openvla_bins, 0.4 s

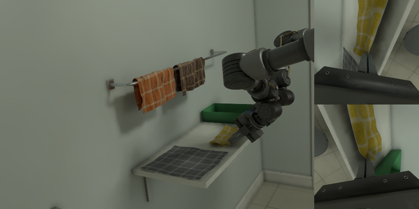R 422 95 1517, -55 60 58, -62 -76 19, 2. L 310 147 1356, -55 60 59, 62 76 -19, 2. Base. Camera 1339, -12 -97 -23

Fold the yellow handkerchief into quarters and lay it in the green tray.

128 128 128 129 128 129 32 128 128 128 128 128 128 29 128 128 128
